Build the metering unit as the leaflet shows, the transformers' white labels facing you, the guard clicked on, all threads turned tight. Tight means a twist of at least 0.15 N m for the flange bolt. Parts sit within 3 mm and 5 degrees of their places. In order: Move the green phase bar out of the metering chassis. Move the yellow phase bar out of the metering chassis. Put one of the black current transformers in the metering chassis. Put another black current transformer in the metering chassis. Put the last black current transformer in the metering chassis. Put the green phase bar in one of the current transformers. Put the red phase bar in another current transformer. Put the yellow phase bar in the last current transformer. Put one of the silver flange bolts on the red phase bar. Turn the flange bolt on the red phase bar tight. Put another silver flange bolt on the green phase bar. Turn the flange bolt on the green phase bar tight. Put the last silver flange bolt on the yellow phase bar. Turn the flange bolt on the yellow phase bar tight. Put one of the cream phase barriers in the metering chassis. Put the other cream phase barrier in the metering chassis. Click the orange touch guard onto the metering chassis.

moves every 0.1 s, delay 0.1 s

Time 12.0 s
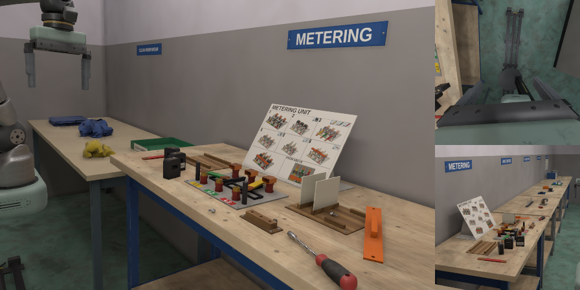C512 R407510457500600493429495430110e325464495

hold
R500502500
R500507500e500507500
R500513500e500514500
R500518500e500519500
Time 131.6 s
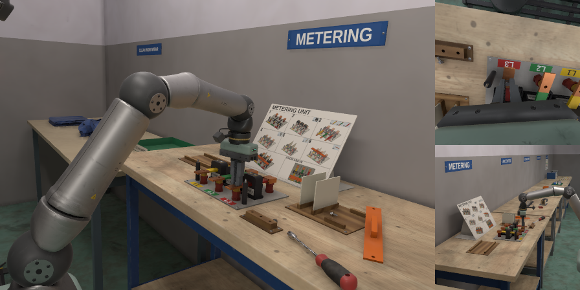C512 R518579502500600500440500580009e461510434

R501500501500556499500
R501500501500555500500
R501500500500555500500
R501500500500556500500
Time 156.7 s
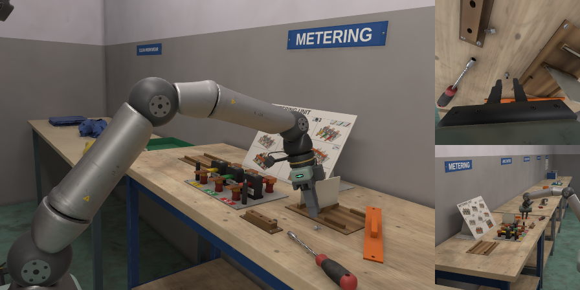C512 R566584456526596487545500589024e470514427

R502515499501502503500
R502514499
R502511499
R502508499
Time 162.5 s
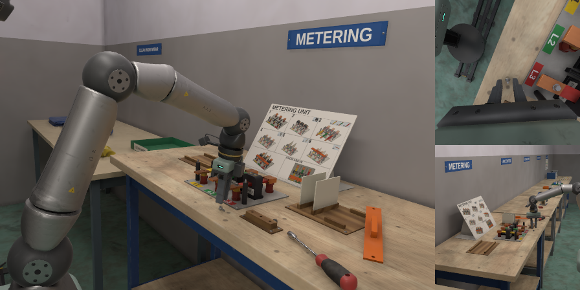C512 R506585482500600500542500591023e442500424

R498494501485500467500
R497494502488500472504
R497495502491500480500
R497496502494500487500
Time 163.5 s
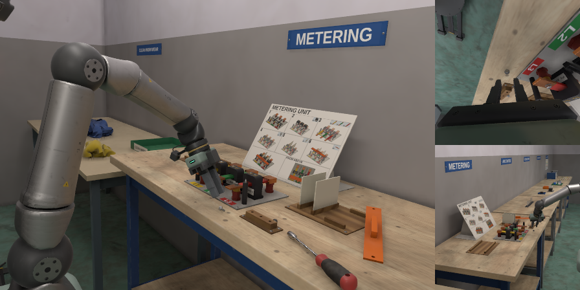C512 R504582483545587479542500591027e431497425

hold
R501507499
R502513498500500499500
R503514498
R503513498
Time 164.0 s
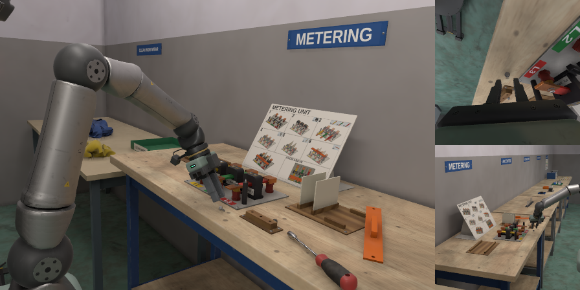C512 R505585482546587479542500591027e432498425

R503512499
R503510499499500500500
R502508499
R501507499
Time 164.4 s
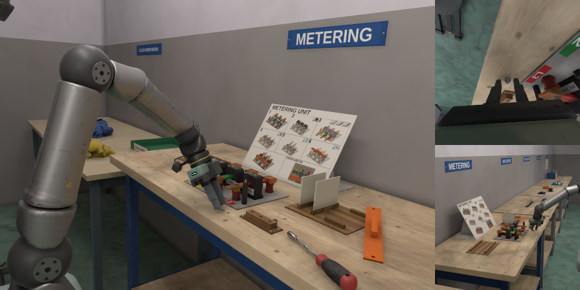C512 R506591482546586479542500591027e435498427

hold
R501501500
R501500500500500500474
R500500500
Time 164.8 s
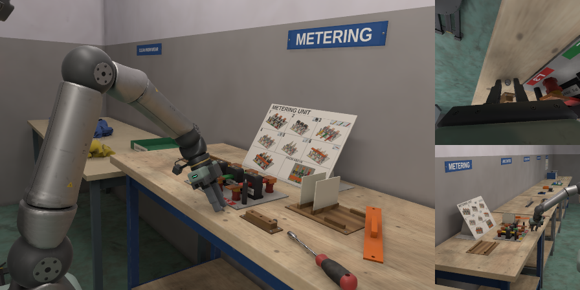C512 R507592482546586479542500591021e435499428

hold
hold
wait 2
R500491500
R500481501501501501500
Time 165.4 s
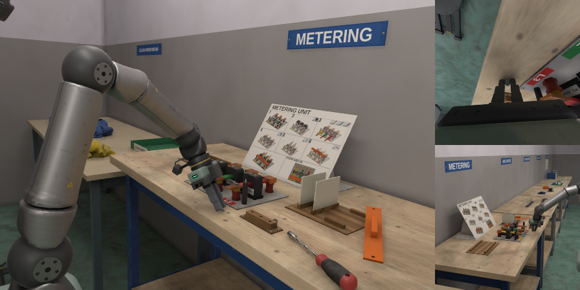C512 R507591482546586479542500591013e435498427

R499474506503506505500
R498471511506513510500
R496473517511520517500e517504504
R494477521516525521500e523506505
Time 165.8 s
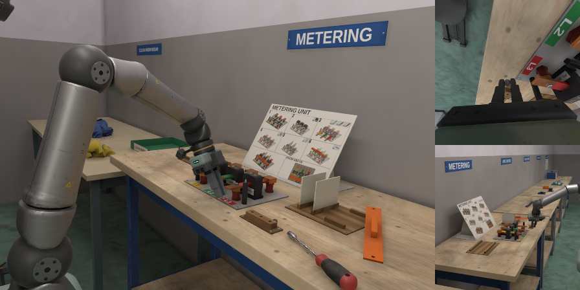C512 R506579485533592480554499584013e437499427

R495484525519528521500e522507504
R496489528521529519500
R498494530524529516500
R499498533526529514500
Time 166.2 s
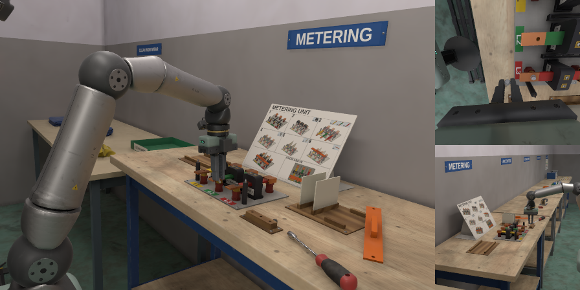C512 R504573497499600503585499553013e445501428

R500500535527528511500
R502503535527528507500
R502505532525525504500
R503507527521521502500
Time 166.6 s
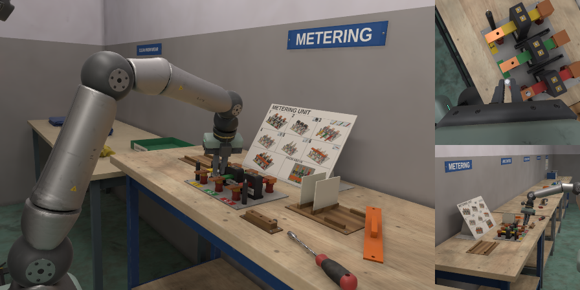C512 R504573512495590544599500513013e443500425

R504508521515515500500
R502507514509510499500
R501504508504505499500
hold
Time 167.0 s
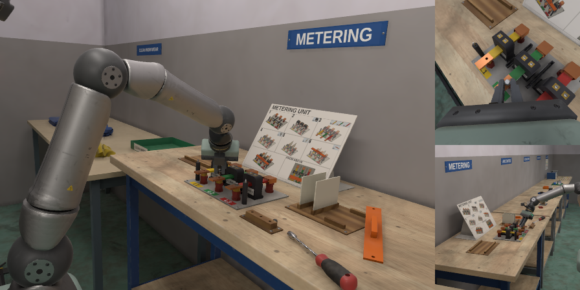C512 R505575520504580560600500494013e442500424

R500501500500500500500
hold
hold
R500504500499500500500
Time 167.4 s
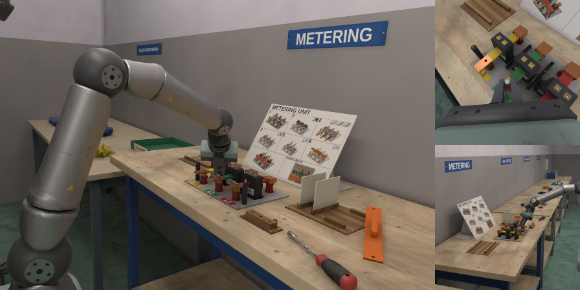C512 R505576521505579561600499493013e442500424

R500507500498501500500
R501507500
R500505499
R500504499
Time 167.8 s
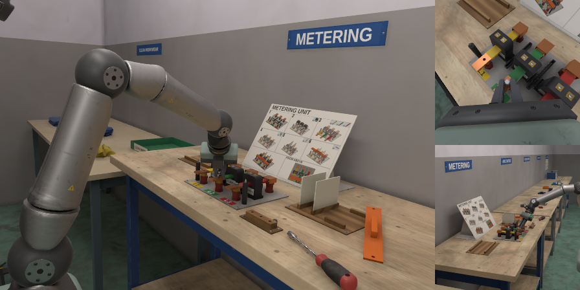C512 R505578521505580560600499492013e443500425

hold
R500501500
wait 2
R500501500499500500510
hold
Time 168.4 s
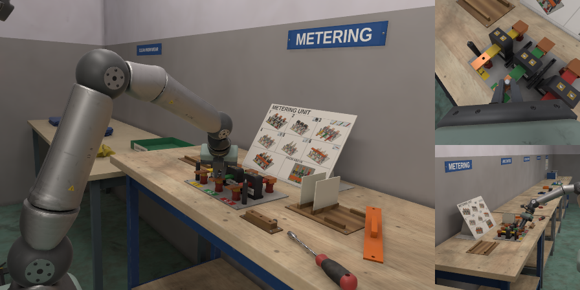C512 R505579520505580560600499492013e443500425

hold
hold
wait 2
R499492497
R498484495500497500500
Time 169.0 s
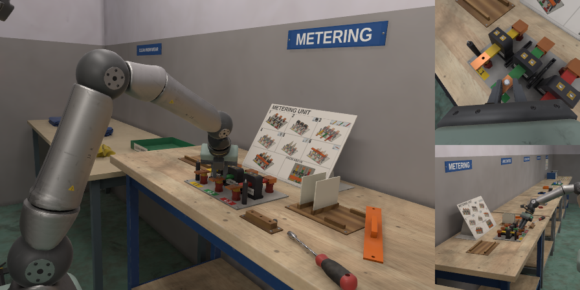C512 R505579520505581559600499492023e442500424

R497484496499485500500
R496491498496470500500
R495496499495458499500
R494499499495451498497
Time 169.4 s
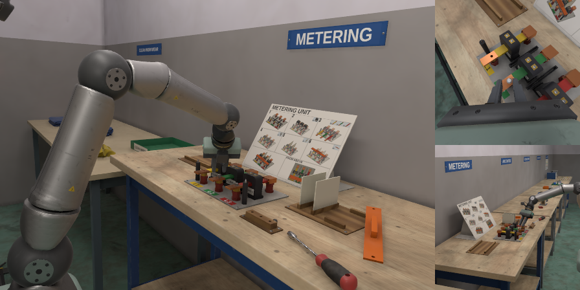C512 R504573519487583555597499524023e450503426

R495501498495448497500e546527519
R496502497495447496500
R498501495496448495500
R498501496497447495500
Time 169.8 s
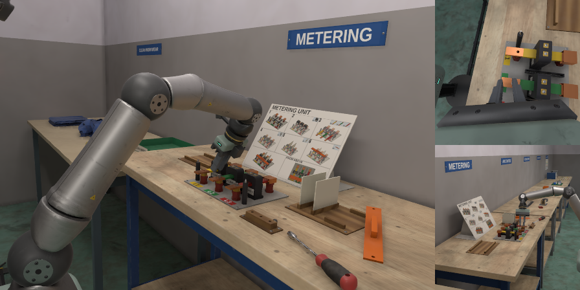C512 R502573517459588525551499586020e468515436

R499501495498447495500
R501502496500448494500
R501501497501448494500
R502501498502448494500
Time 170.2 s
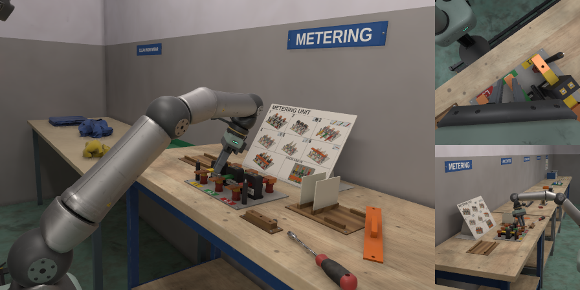C512 R502573515461592490473499596020e472525449

R504501499503448495500
R504500499504447496500e495498504
R504500501505447497500e495493496
R504500501506448497500e494488490
